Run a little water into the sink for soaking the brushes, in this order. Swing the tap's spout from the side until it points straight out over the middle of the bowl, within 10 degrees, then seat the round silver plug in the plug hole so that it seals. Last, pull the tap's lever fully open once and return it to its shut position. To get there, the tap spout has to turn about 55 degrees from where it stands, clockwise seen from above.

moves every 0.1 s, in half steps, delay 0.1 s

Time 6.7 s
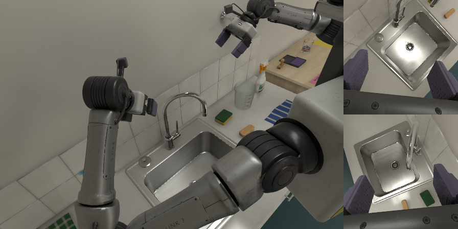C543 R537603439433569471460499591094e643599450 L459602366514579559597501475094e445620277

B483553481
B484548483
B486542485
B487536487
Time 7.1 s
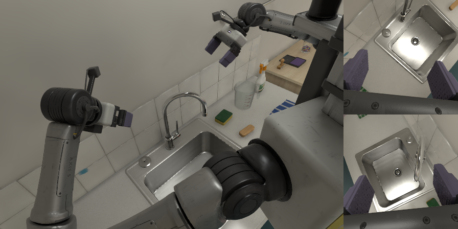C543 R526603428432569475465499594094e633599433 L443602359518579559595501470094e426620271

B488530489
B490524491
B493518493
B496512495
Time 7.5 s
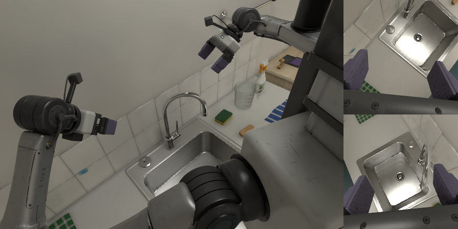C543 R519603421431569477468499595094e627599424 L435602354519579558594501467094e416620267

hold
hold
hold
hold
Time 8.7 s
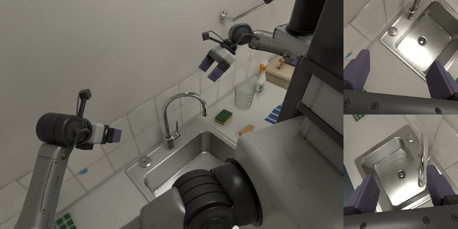C543 R521627433433568471471511595067e628613422 L435627365517577561596501472081e418629265

R510586547489504495497 L504602545504492500496e503508495
R508568536492504495500 L503600544503494499500e498502506
R504548527495502497500 L503600547504494498496
R503524514 L505600548504492498500
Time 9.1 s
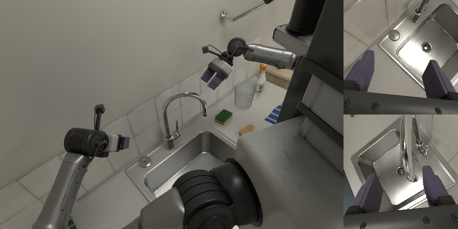C543 R523641440434568469473518595064e627621421 L436646374515576563597501476073e417630266

R501508506 L504600545504492500496
L502600546504492500500
L503600547503492499496
L505600548503492499500
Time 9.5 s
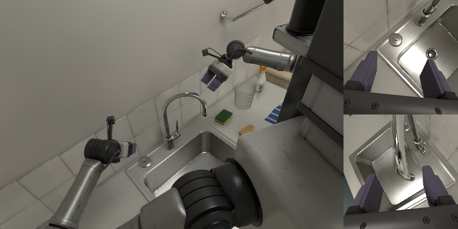C543 R523643442434568468473518595064e626621420 L437667384512574566598501481065e420640273

L506600546506494499496
L506602546506494499500
L504602545503492499497
L504596545503492499500
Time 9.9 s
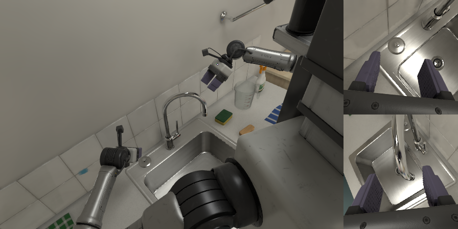C543 R523643442434568468473518595064e626621420 L438689393510572569599500486058e429658281

L504590543503492499500
L501572532
L500550522502496501500
L498524511
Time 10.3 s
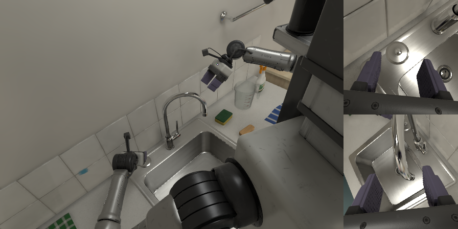C543 R523643442434568468473518595064e626621420 L439706401507571570599500490058e437667288

L500508504
hold
hold
R488512492500500500497
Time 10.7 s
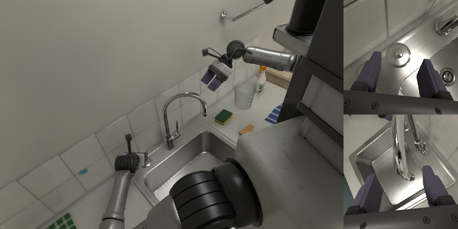C543 R523643442434568468473518595064e626621420 L439708402506571570600500491058e437668288

R475524487
R464536482
R460540481500502500496
R458540480
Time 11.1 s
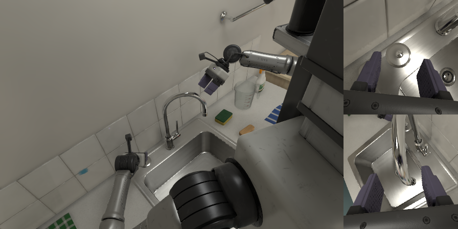C543 R518648439434568468473518595058e622624420 L439708402506571570600500491058e437668288

R461538480500500500460
R469532482500500500460
R477524488500500500460
R487512494500500500461
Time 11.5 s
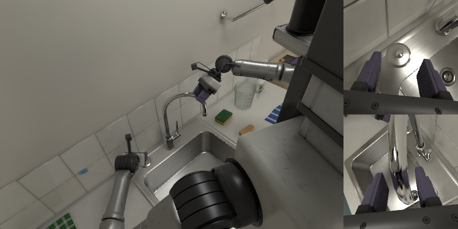C543 R510656435434568469474518595035e616628419 L439708402506571570600500491058e437668288

hold
hold
hold
hold
R500500488502508501500
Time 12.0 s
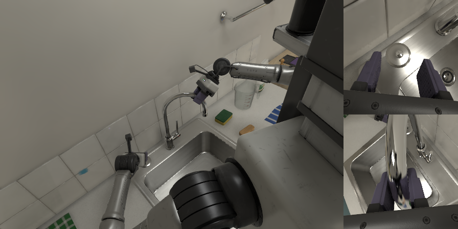C543 R509657435434568469474519595024e616628419 L439708402506571570600500491058e437668288

R501500477502518501500
R498500466500524500500
R497500460500528500500
R494500458500530500500e522486502
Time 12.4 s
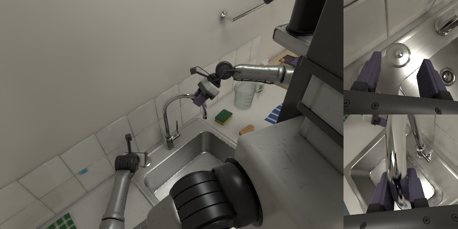C543 R509657430430569479489518598024e621627419 L439708402506571570600500491058e437668288

R492500457499528502500e512484503
R491500459500526500500
R487502456500528500500
R485502457498528499500
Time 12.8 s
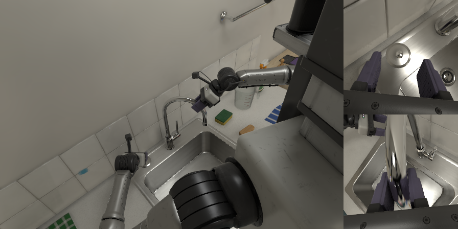C543 R507657421427568497512518598024e622625420 L439708402506571570600500491058e437668288

R484502459498528499500
R480502461499528497500
R480502461501528498500
R476502463500528500500
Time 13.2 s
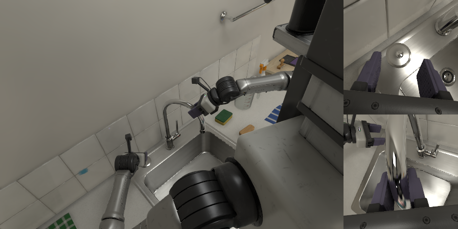C543 R503657414428568514535518592024e616631418 L439708402506571570600500491058e437668288

R474502462500528500500
R472502466499528497500e443520490
R473502468499526497500e442512491
R477502473499520497500e450512489
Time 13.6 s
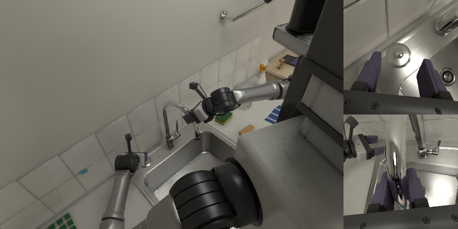C543 R498656407433568530555519582024e605636416 L439708402506571570600500491058e437668288

R482502479499514497530e461512490
R491502487499506497500e477504495
R497502493
hold
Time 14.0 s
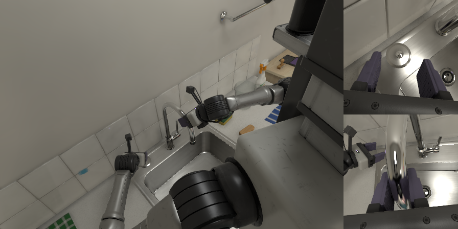C543 R495656404436567537563519575024e600638415 L439708402506571570600500491058e437668288

hold
hold
hold
hold
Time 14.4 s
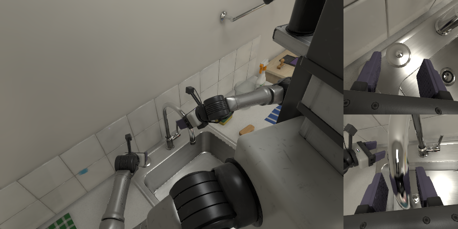C543 R495657404436568536562518576054e600637415 L439708402506571570600500491058e437668288

hold
hold
R515484491 L502518515500500500492
R533468485 L505538534500500500483
R555460492502494501500 L509552546
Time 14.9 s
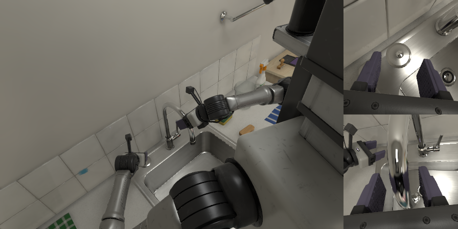C543 R497654402436568536562518576054e602636416 L439710404506571570600501491058e439670292

R565466506505486503500 L508556543500500500479
R564488529507476504500 L506552532
R555510551510470504500e606480505 L503542518500500500487
R544528566510466504500e602478501 L501536510
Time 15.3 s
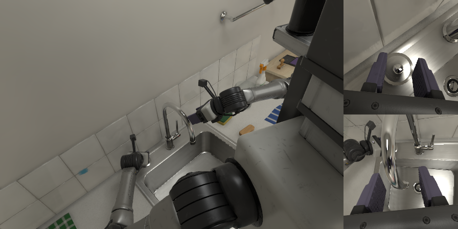C543 R509650406431565530552516584054e621633418 L440722412506571570600500491034e444674300

R531538570510466506497e580480497 L498532506500500500467
R510550570508468505500 L500520504
R487560570508472505500
R465564566507476504496
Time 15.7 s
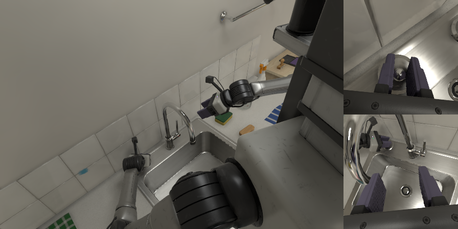C543 R514659420423561517530512595054e631629417 L441727414507571570600500491020e445675302

R455568559507480504496
R450568556505482503500e439488511
R450570553506482502500
R451562554506484502500
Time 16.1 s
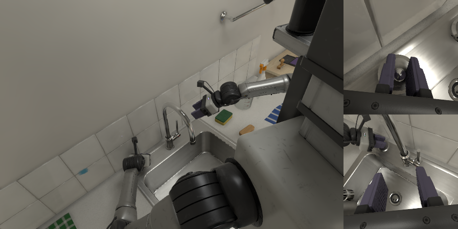C543 R504675435419558506513508599047e619627419 L441727414507571570600500491020e445675302

R454558549506486502497
R465546537503488502500
R473536523502490501500
R486520510
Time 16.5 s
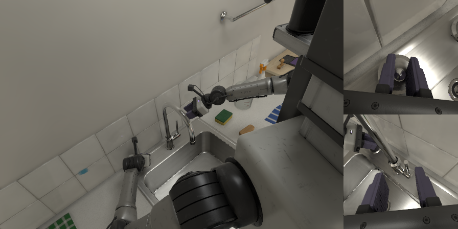C543 R497684443418557501505505600044e608635417 L441727414507571570600500491020e445675302

R493508503
R500502500
hold
hold
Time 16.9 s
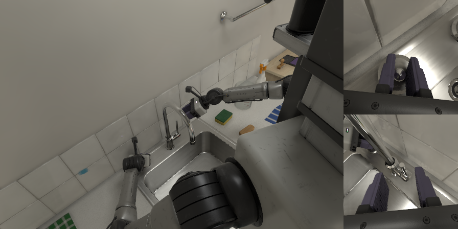C543 R495686443418557500504505600044e607636416 L440727414507571570600500491020e445675302

hold
L502478494
L508458484500502500500
L527460465500508500500
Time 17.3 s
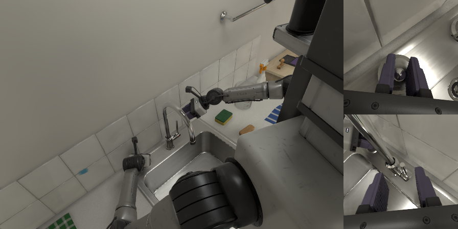C543 R495686443418557500504505600044e607636416 L441724413507571570600500491020e444674300

L551476445500514500500
L573492430500520500500
L580500430500524500500
L578512441501530498500
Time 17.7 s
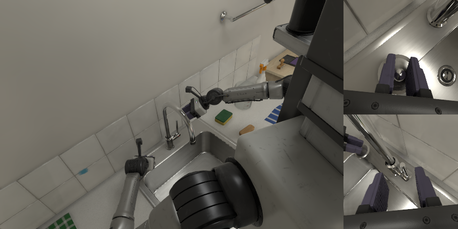C543 R495686443418557500504505600044e607636416 L455720399516571569597501477020e442672287

L571526455501534498500
L556540476500536500500
L543546492500538500500
L535548501500538500500
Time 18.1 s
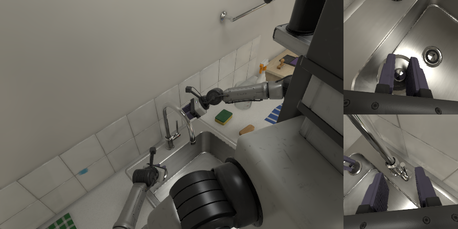C543 R495686443418557500504505600044e607636416 L466726393531571564590500456020e439670287

L531546500500534500500
L525536502500526500500
L516524501500518500500
L507512500500510500500
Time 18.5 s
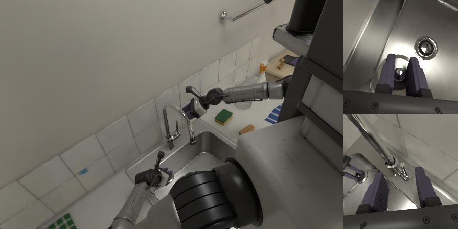C543 R495686443418557500504505600044e607636416 L472735393545571555577500437020e439670293

hold
L500500500
hold
L503502502
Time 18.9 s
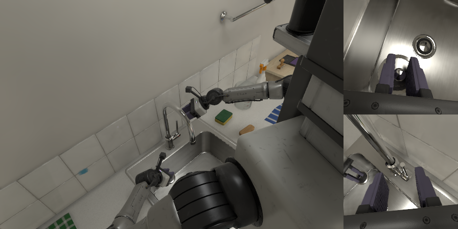C543 R495686443418557500504505600044e607636416 L473735393546571554576500435020e439670294

L522516502
L544532505
L568548508
L583560510
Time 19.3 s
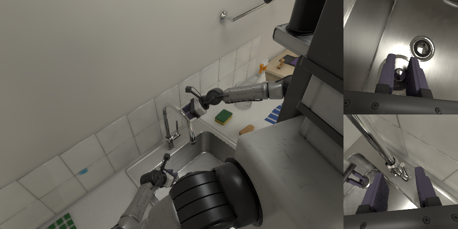C543 R495686443418557500504505600044e607636416 L483743394546570554576500435020e445675296

L592566509
L592566509
L587562508
L577560509
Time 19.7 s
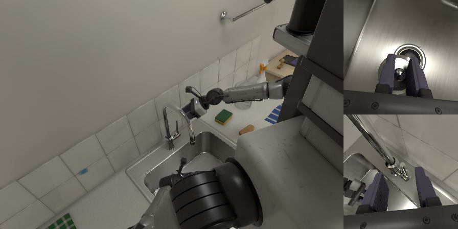C543 R495686443418557500504505600044e607636416 L500755396546570554576500435020e460684301

L552560507
L526556504
L506544502
L500532500
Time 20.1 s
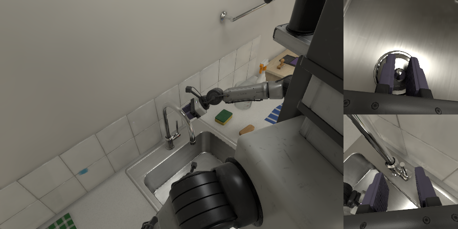C543 R495686443418557500504505600044e607636416 L508767397546570554576500435020e468687308

L501524498
L498520499
L497512501
L498510499
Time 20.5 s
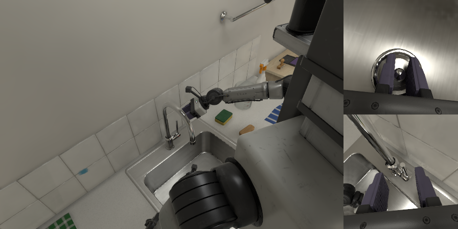C543 R495686443418557500504505600044e607636416 L508770397546570554576500435020e470687309

R500500500
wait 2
L498504499
L498502499499500502518
L498500499
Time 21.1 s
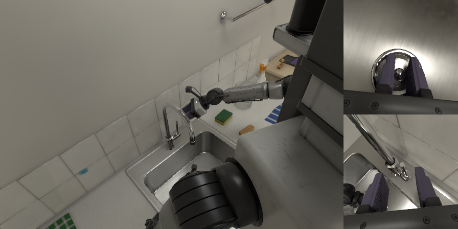C543 R495686443418557500504505600044e607636416 L508770397546570554576500435020e470687309

hold
hold
hold
hold
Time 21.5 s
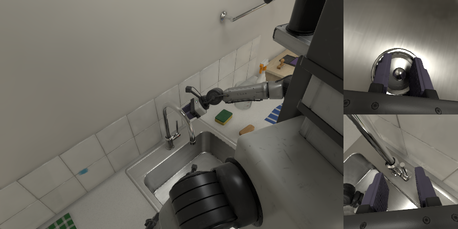C543 R495686443418557500504505600044e607636416 L508770397546571554576500435038e470687309

L500496500500500500506
L498474496
L492448490500500500510
L481424481501500498500
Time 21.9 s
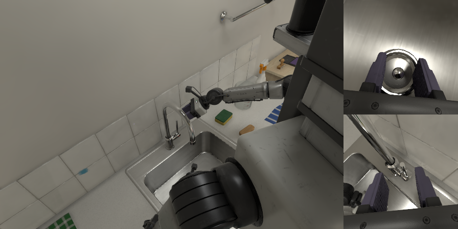C543 R495686443418557500504505600044e607636416 L507764396546571554576500435052e466686306

R498504499 L474412469502500497512
R489518498 L466408457506500494500
R478536498 L459412448507500493513
R466552497 L454414445507500493500
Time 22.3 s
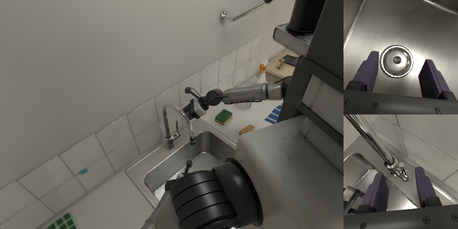C543 R493690443418557500504505600044e604639415 L500746388548568556576500435073e454681291

R462560500 L456414446509500494513
R460554500 L458416447509500494500
R461542499502500501460 L460422451507500493506
R465528499502500501460 L467438462506500494500
